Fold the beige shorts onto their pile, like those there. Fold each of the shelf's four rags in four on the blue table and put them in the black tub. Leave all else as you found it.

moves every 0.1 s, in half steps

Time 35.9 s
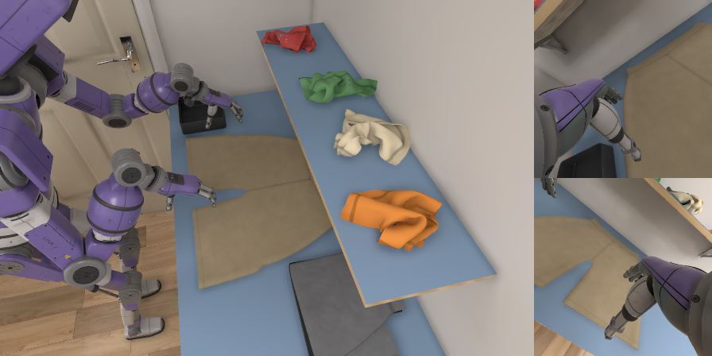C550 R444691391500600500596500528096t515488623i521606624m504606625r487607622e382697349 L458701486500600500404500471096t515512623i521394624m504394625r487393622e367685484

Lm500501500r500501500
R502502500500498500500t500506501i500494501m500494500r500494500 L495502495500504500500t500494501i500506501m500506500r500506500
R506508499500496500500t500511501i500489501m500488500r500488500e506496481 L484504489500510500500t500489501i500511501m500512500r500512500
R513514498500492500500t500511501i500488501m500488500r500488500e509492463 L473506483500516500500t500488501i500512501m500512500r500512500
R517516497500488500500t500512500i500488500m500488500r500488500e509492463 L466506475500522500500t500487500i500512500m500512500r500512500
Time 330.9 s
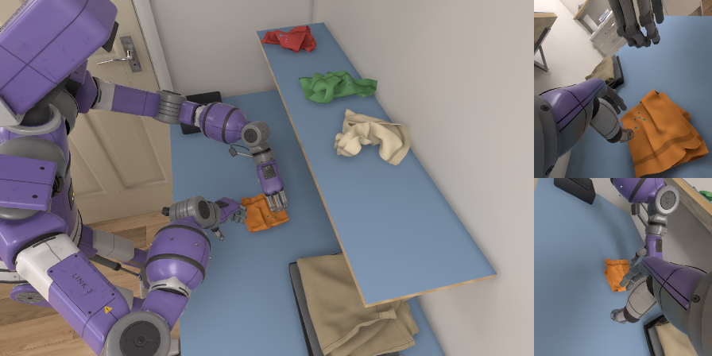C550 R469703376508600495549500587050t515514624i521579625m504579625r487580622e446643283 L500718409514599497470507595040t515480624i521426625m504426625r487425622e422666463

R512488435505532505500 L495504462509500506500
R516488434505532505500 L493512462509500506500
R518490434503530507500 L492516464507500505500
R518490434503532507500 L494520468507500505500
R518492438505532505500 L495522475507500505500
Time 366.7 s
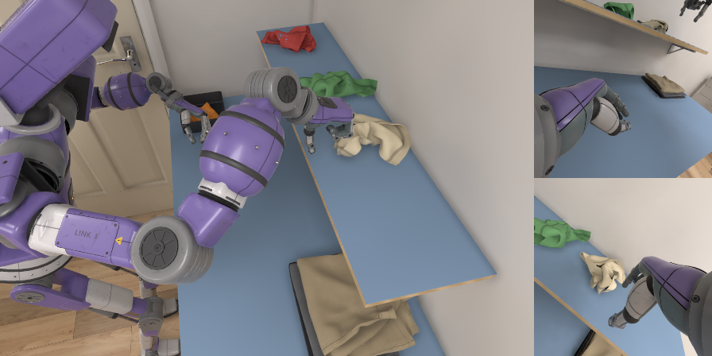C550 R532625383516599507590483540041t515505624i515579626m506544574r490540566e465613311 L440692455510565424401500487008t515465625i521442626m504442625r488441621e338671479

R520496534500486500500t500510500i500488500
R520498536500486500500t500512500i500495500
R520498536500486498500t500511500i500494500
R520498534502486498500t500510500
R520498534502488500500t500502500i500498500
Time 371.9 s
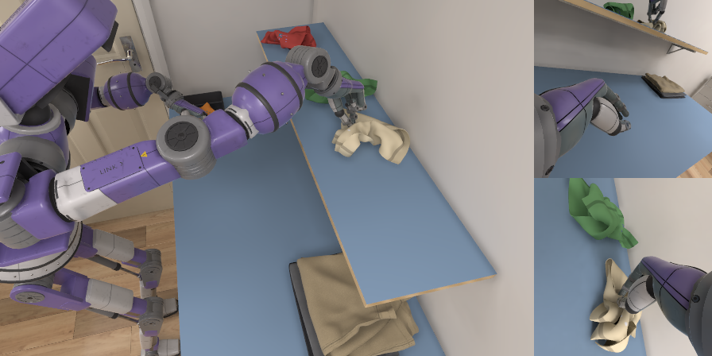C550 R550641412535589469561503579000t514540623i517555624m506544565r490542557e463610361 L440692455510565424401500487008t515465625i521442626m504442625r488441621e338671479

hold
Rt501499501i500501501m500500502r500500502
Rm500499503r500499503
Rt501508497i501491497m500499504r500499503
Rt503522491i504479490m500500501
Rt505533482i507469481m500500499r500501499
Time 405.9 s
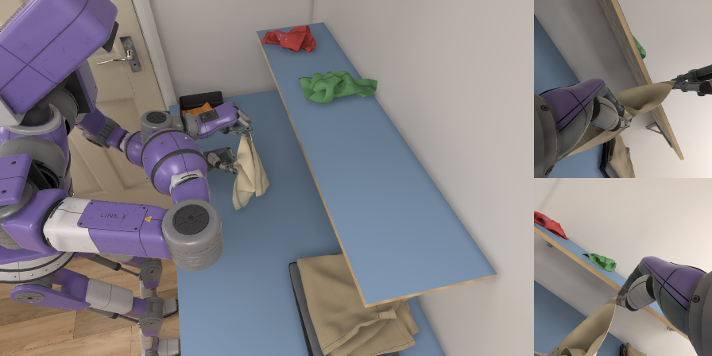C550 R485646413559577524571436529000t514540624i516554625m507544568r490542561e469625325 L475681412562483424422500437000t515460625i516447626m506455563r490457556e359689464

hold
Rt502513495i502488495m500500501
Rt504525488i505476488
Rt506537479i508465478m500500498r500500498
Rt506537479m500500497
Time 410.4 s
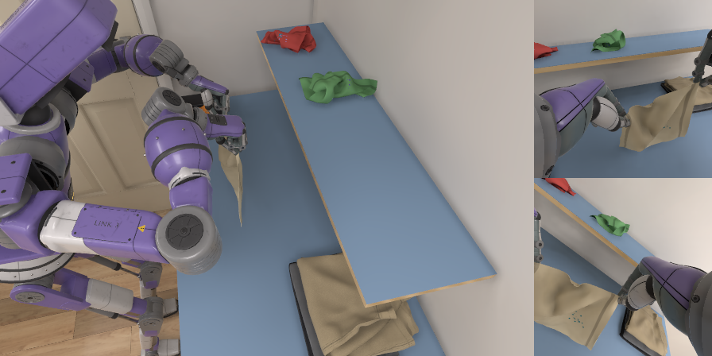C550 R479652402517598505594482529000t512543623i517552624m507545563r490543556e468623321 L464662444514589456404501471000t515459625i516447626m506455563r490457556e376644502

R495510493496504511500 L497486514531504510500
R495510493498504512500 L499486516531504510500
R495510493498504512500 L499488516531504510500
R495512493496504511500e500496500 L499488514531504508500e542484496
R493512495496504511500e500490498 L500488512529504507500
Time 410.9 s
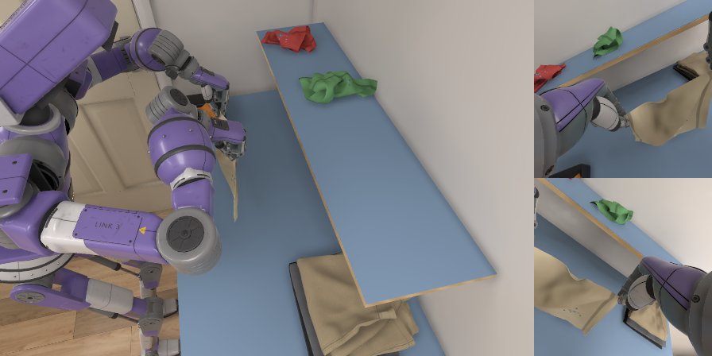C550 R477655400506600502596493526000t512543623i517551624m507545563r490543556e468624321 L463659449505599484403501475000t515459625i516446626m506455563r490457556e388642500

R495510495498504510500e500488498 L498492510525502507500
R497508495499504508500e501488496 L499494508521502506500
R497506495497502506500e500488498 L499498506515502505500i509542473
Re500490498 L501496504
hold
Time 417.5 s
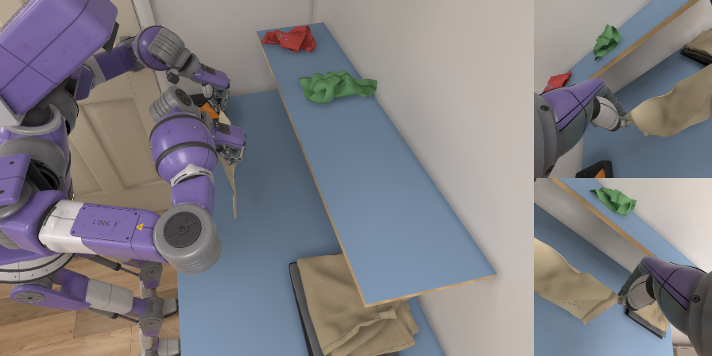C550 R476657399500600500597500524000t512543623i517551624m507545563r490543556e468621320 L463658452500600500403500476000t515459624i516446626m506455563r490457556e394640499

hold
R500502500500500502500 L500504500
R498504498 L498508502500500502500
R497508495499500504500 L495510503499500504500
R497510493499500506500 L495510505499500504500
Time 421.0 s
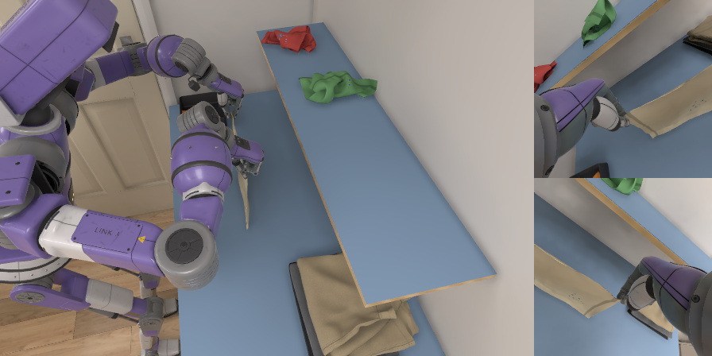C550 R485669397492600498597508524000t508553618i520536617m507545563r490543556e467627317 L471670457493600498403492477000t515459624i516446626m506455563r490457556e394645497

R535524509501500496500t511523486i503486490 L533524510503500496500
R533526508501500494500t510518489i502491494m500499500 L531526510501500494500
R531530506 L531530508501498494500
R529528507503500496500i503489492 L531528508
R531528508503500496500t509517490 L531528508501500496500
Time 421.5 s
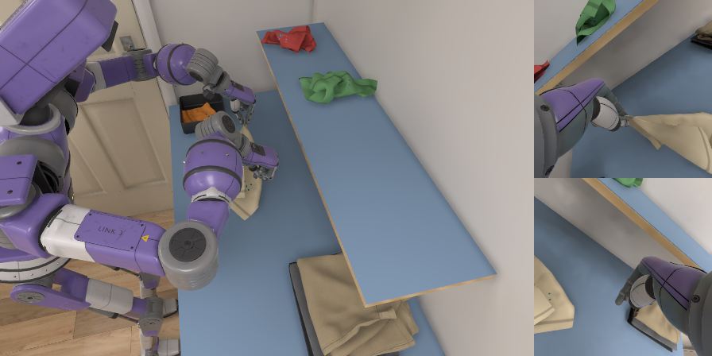C550 R494676399496600499597504524000t510558616i520533615m506547563r490543556e467630318 L480678460496600499403496476000t515459624i516446626m506455563r490457556e397648495

R531530508501500494500t505480509i496520511m500497511r500497510 L531530508501500496500
R529530507t505481509i496518511m500497511 L529532507501500494500
R528530505501500496500t505484508i498516507 L527530507
R528530505503500496500t505489506 L527530507501500496500
R529530507503500496500t505491505 L529532506501500496500
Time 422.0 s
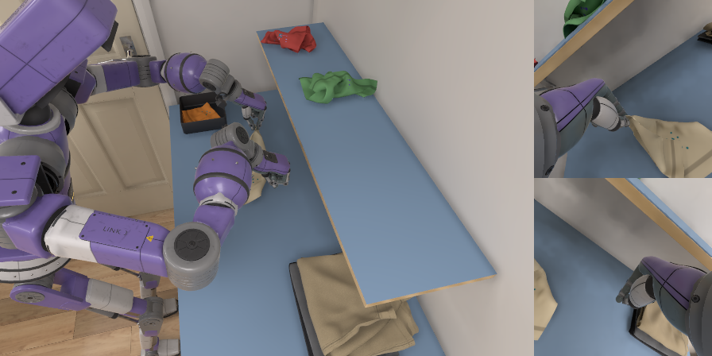C550 R502684401499600500597501524000t508548622i519541622m506544574r490540566e466635320 L488686462499600500403499476000t515458624i516446626m506455563r490457556e399652492

R525528507501500496500t506493503e500508510 L526528505501500496500
R514516503i500509502 L514514503
R504502501t506494502 Li508539475
Lt511465479
Rt505495502 L500500500
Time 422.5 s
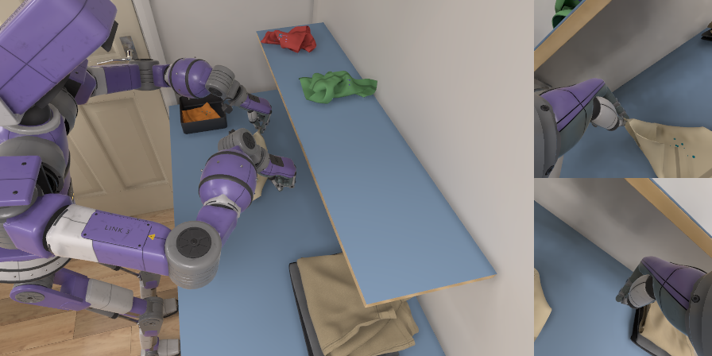C550 R506688402501600500597499524000t508546623i519542623m506544574r490540566e466636322 L491690463501600500403501477000t508454623i518451625m506455563r490457555e400654491

Ri500509502
Lt510478488i503511490
Rt504495502 Lt509480490i502509492
Ri501509502 Li502508493
Lt505516507i495474514m501503502r500500502
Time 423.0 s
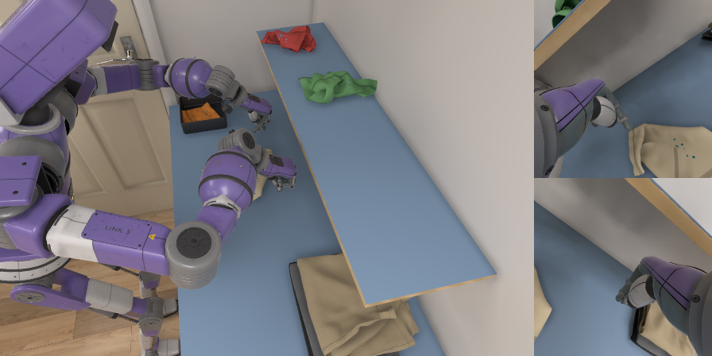C550 R506688402501600500597499524000t508546623i519543623m506544574r490540566e466636321 L491690463501600500403501476000t510442618i522476612m506452563r490457555e400654491

Rt504495502 Lm501504505r500502505
Lm501504507r500502507
Li497481508m500503508r500502506
Lt505511503i497481508m500501508r500501505
Ri501508502 Li498481508m500501507
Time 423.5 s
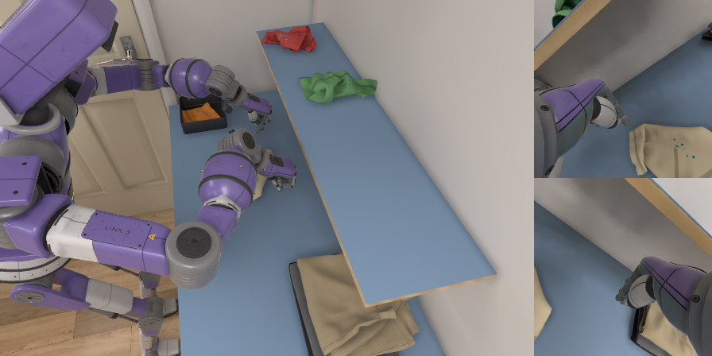C550 R506688402501600500597499524000t508545623i520544623m506544574r490540566e466636321 L491690463501600500403501476000t507451622i519461621m506456569r490460564e400654491

Rt503496501i501508502 Lm500500504r500500502
Ri501508502 Lm500500502
Lt506501500i501495502m500500501
Lt505501500m500500498r500500498
Lt505502500m500500497r500500497
Lm500500497r500500497
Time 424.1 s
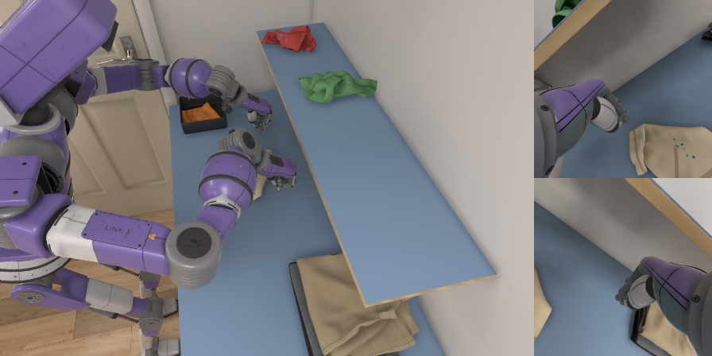C550 R506688402501600500597499524000t508544623i520544623m506544574r490540566e466636321 L491690463501600500403501476000t509452621i520457623m506456571r490460563e400654491

Lt504503501i501494502m500500497r500499498
Lr500499498
Lt503502501m500500498
hold
Rt502497501 Lt503503501
hold
Ri501507502 Li501495502
Lt502503501
hold
Li501495502
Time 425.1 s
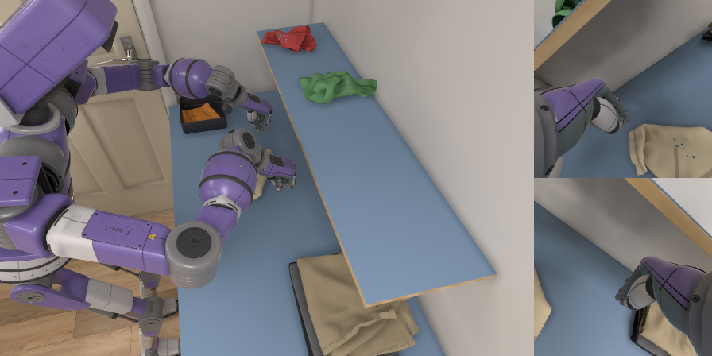C550 R506688402501600500597499524000t508543623i520545624m506544574r490540566e466636321 L491690463501600500403501476000t509453620i521454624m506456568r490459561e400654491

Rt501498501i501507502
Rt500492502i500515503m500500504r500500501
Rt497476504i501531505m499504521r500498513
Rt502464503i503548503m498526543r499509538
Rt504460499i503545499m498551545r497546554
Rt506469497i502529497m499552528r498562541
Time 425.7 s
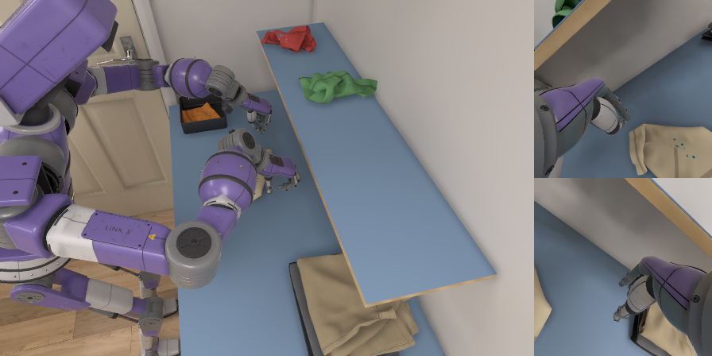C550 R506688402501600500597499524054t510509627i523588629m504567617r489550606e466636321 L491690463501600500403501476000t510455621i521451625m506456568r490459561e400654491

Rt504479496i500515497m500534508
Rt502489497i499509497m500517499r500523500
Rm500509499r500512498 Lt502500500i499500500
hold
Rt501499500
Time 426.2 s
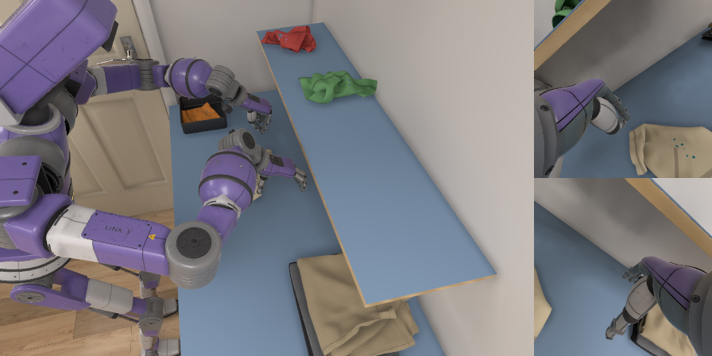C550 R506688402501600500597499524096t513488623i522602625m504606625r488605622e466636321 L491690463501600500403501476000t510455621i521451625m506456568r490459561e400654491

Ri499504499 Lt501507502i500488503m500501509r500501503
Rt502500500 Lt498529505i502467504m499494532r500504520
Lt500549503i504453501m498468552r498480553
Lt503546500i502457496m499445545r496445557
Lt505530497m499450523r497432536
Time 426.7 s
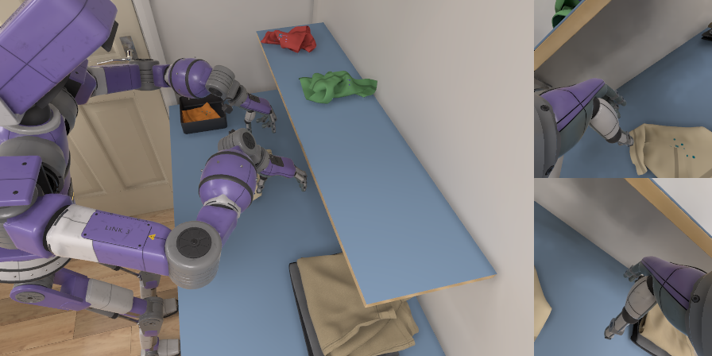C550 R506688402501600500597499524096t515488623i521606624m504606625r488606622e466636321 L491690463501600500403501476065t510498625i524406627m505429621r488442614e400654491

Lt504512498i499488497r499452508
Lt501507499m499485500r501482499
Lt501504499m500491500r501494499
Li499500500
R498502500t500510501i500492501m500495500r500497500 L498500502t501491502i499508502m500505500r500502499
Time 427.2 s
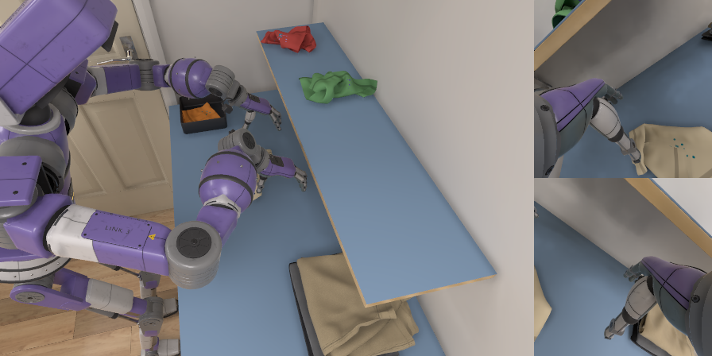C550 R506688402501600500597499524096t515488623i521606624m504606625r488606622e466636321 L491690463501600500403501476096t514513622i523394624m504394625r488394622e400654491

R494506501500496500500t500516501i500486501m500490500r500491500 L491500504496500499500t500485502i499514502m500511500r500509499
R487510502500492500500t499517501i500485501m500487500r500489500 L480500507490500498500t501485502i499515501m500511500r500511500
R483514503500490500500t499515500i500487500m500487500r500489500 L472500511486500497500i499510500m500511500r500512500
R477518502500486498500t500513500i500487500m500487500r500489500 L465502516484500497500i500509499m500512500r500512500
R473522503500484498500t500512500i500488500m500488500r500489500 L460502517480502496500i500510500m500512500r500511500
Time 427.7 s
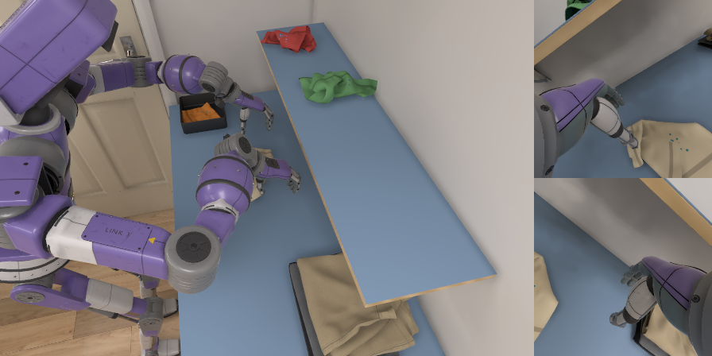C550 R502691403501600500595499531061t515510624i521585625m504589625r488591622e466638320 L486690465503600491403501476068t515495627i521412626m504411626r488410622e392653495

R473526505500482500500t500511500i500488500m500488500r500489500 L460502517478502496500t500499498i500511500m500512500r500512500
R470528507500480500500t500510500i500488500m500488500r500488500 L458502519476500496500t500493499i500505500m500505500r500506500
R470526507500480498500t500508500i500488500m500488500r500488500 L458502519477500494500t500491500i500504500m500505500r500505500
R470526507500480498500t500508500i500495500m500488500r500488500 L459502515475500493500t500490500r500504500
R470528509498480498500t500503500i500495500m500495500r500489500 L459502515474500495500t500496499i500506499m500504499
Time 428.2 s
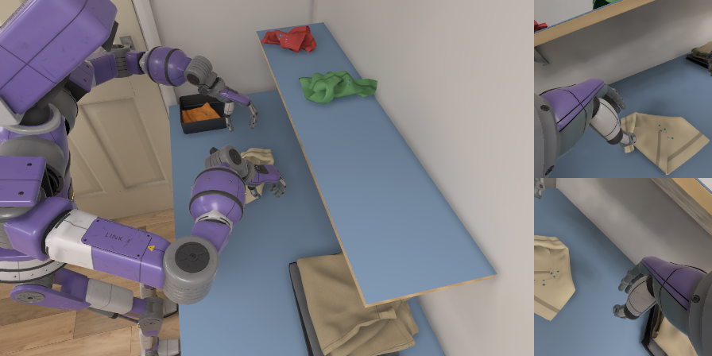C550 R494698404503600501588497548029t515525624i521567625m504570625r488573622e464642317 L474690469508595470403501477049t515487625i521423626m504423626r488421622e375647501

R470530511498480498500t500502500m500495500r500494500e496508497 L461504515474500495500t500501500i500501500m500501500r500501500
R469530513500478500500t500502500r500496500e496508497 L463506513472500495500t500498500r500501500
R471528513500478500500t500503500i500497500m500499500e496510497 L465508512472502495500t500487498i500505499m500503499
R471526513500478498500t500499500i499500500m500499500e496512499 L467510512474502495500t500499500i500499500m500499500
R471524515500478498500t500502500i500499500e498512502 L469512515475500493500t499500500m500499500
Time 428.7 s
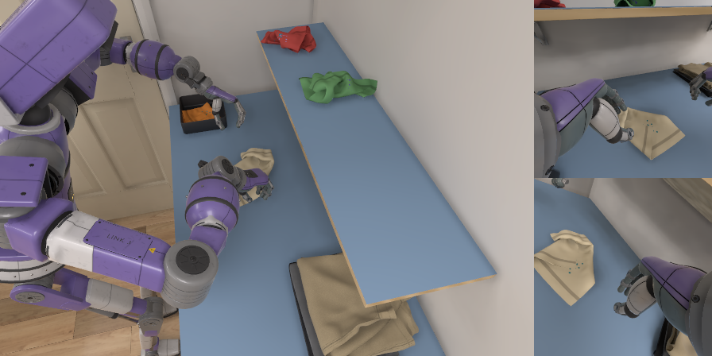C550 R486706408504600501576496565021t515528624i521564626m504565625r488565622e463645317 L465692471512584447402500478037t515479624i521428625m504425625r488423622e363636504

R470524517500480498500t500501500i500501500e497512504 L469514513473498493500
R470524519500480498500e497512507 L472516509472498495500t500501500
R472522519500478498500e499508508 L475514505474500495500
R474526518500478498500e499510508 L477516504474500495500
R476526518500480498500e498510510 L482514501475500493500
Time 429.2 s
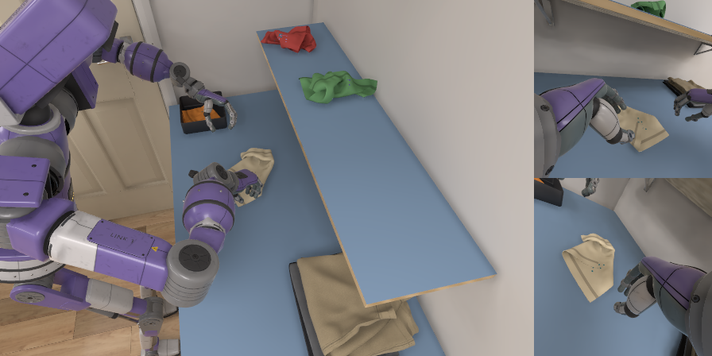C550 R478713413506600502561495579020t515529624i521564626m504565625r488565622e463648319 L457695473517568429403500477044t515483624i521424625m504424625r488424622e357634504

R476526518502480498500 L483514495473500493500e482546487
R478530518502478498500 L483516493473500493500e477562480
R483534515500478498500 L485518493475500493500e478570474
R488536512500480498500 L487518492475500493500e481570470
R490536510500482500500 L492516490476500496500e489560472
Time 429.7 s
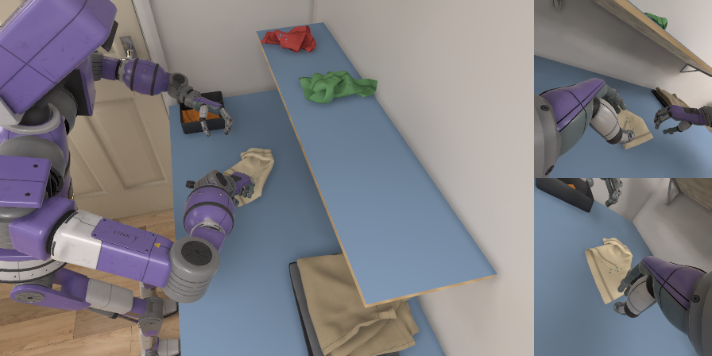C550 R473721417508600504544493589020t515529624i521565626m504565625r488565622e462650322 L453699471521548415403500477044t515483624i521424625m504424625r488424622e352650498

R493534507500484500500 L494514491482502497500e494548477
R495526503500490500500 L497510493489500496500e497534481
R498520502500494500500 L497508493490500498500e499526486
hold
hold
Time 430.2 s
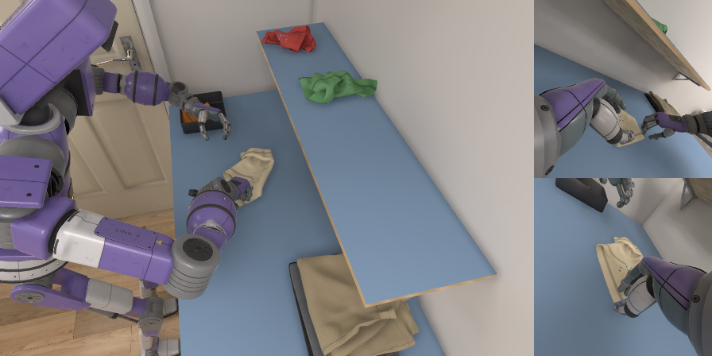C550 R472728418507600504536493593020t515529624i521565626m504565625r488565622e462652324 L452701469521537410403500477044t515483624i521424625m504424625r488424622e351659493

R500498500
hold
R500502500
R500508502
R499514504
R500516502
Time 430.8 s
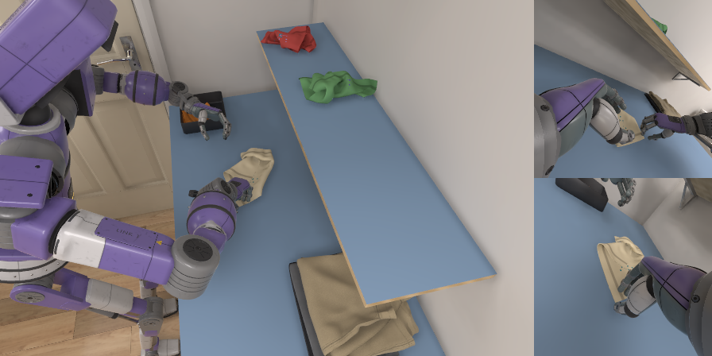C550 R472729419507600504536493593020t515529624i521565626m504565625r488565622e461653325 L452701469521537410403500477044t515483624i521424625m504424625r488424622e351658493

R500514502
hold
hold
Rt500499500i500498500m500498500r500498500
Rt501508500i500492500m500491500r500495500
Rt502514500
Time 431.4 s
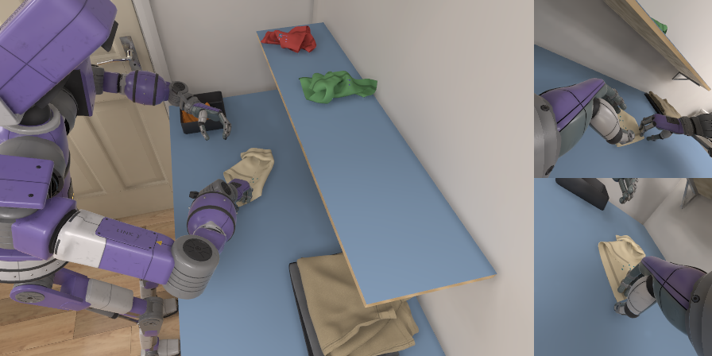C550 R472731419507600504536493593018t514529624i521562626m504562625r488563622e461654325 L452701469521537410403500477044t515483624i521424625m504424625r488424622e351658493

Ri500493500
Ri500497500
Rt501505500
hold
hold
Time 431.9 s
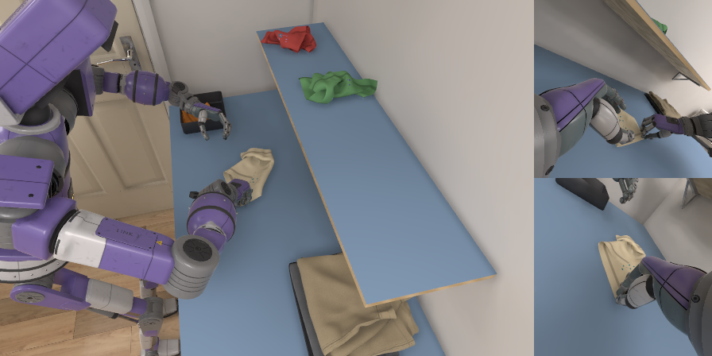C550 R472731419507600504536493593000t516542625i521556626m504556625r488560622e461654325 L452701469521537410403500477044t515483624i521424625m504424625r488424622e351658493

hold
Rt500499500i500494497m500494497
Rt502512493i500493497
hold
Ri499493496
Rt502510494
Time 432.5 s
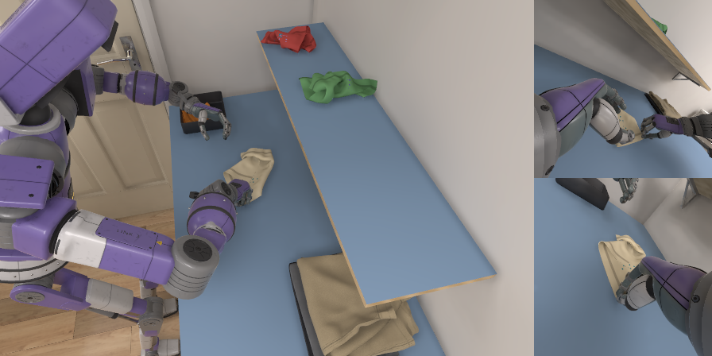C550 R472731419507600504536493593000t516545622i521554624m504551622r488560622e461654325 L452701469521537410403500477044t515483624i521424625m504424625r488424622e351658493

hold
Ri499491495
Ri499490495
Ri499490495
Ri499489495
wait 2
R502494502496498501500t499486503i501510503m500511503r500504500
R501488504491498502500t499482503i501515503m500513503r500507500
R503488507493500503500m500515502
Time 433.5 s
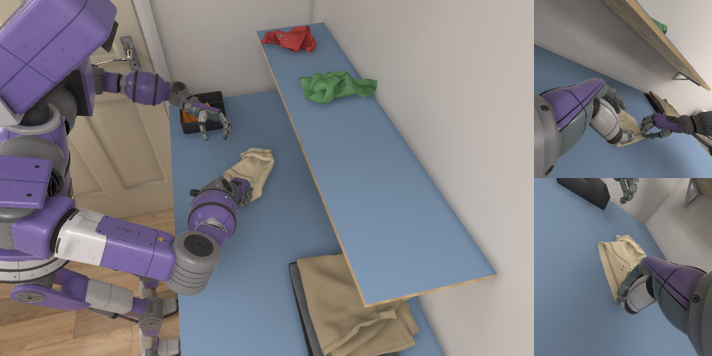C550 R472730419506600501535496594009t515535623i521560625m504559625r488564622e462652327 L452701469521537410403500477044t515483624i521424625m504424625r488424622e351658493

R504492509i500507501
R504496511i500501500
R504498513
R504502511
R504504509
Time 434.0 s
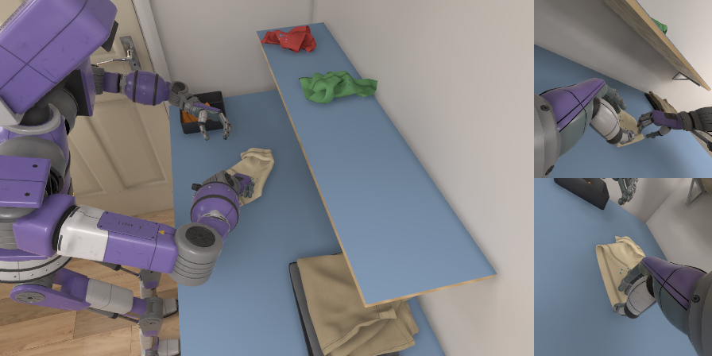C550 R473729422506600500535498594025t515526624i521567626m504567625r488567622e463651330 L452701469521537410403500477044t515483624i521424625m504424625r488424622e351658493

R501506504
R500506502
R500504500
hold
hold
R500504500
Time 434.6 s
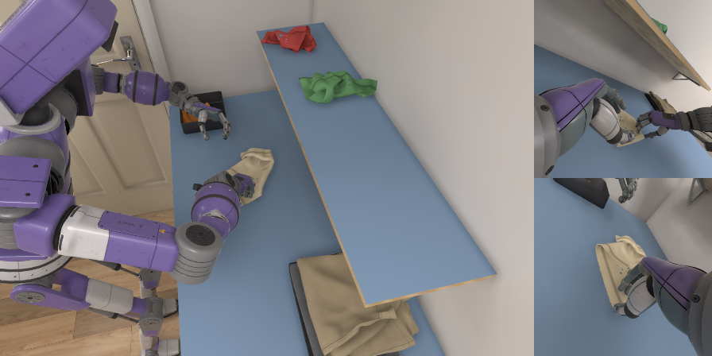C550 R474730423506600500535498594025t515526624i521567626m504567625r488567622e462652331 L452701469521537410403500477044t515483624i521424625m504424625r488424622e351658493

R500506500
R500508500
R500506500
R498504500
Rt501501500
hold
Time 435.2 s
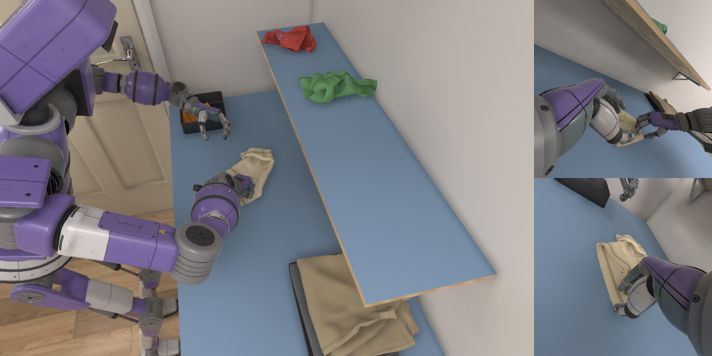C550 R473731423506600500535498594025t514527624i521567626m504567625r488567622e462652331 L452701469521537410403500477044t515483624i521424625m504424625r488424622e351658493

hold
Rt501505500i500493499m500492500r500493500
Rt502512500i500493500
Ri500494500m500494500
hold
hold
